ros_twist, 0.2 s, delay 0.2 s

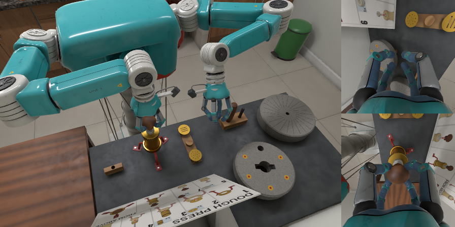R 398 -21 215, 0 1 -100, 65 -76 0, 39, tips 0 -26 122, 26 0 122, 0 26 122, -26 0 122. L 444 207 168, 54 -10 -84, -61 -72 -31, 24, tips 0 19 123, 19 0 124, 0 -19 123, -18 0 123. Base. Camera 772 -101 769, -55 23 -81, 38 92 0

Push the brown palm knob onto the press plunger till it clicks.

right_twist: {linear: {x: 0.000, y: -0.001, z: -0.007}, angular: {x: 0.00, y: 0.00, z: 0.00}}
right_gripper: {position: 0.024}
right_thumb: {thumb_x: 0.000, thumb_y: 0.000, thumb_z: 0.000}
right_index: {index_x: 0.000, index_y: 0.000, index_z: 0.000}
right_middle: {middle_x: 0.000, middle_y: 0.000, middle_z: 0.000}
right_ring: {ring_x: 0.000, ring_y: 0.000, ring_z: 0.000}
left_twist: {linear: {x: 0.000, y: 0.000, z: 0.000}, angular: {x: 0.00, y: 0.00, z: 0.00}}
left_gripper: {position: 0.024}
left_thumb: {thumb_x: 0.000, thumb_y: 0.000, thumb_z: 0.000}
left_index: {index_x: 0.000, index_y: 0.000, index_z: 0.000}
left_middle: {middle_x: 0.000, middle_y: 0.000, middle_z: 0.000}
left_ring: {ring_x: 0.000, ring_y: 0.000, ring_z: 0.000}
cmd_vel: {linear: {x: 0.000, y: 0.000}, angular: {z: 0.00}}
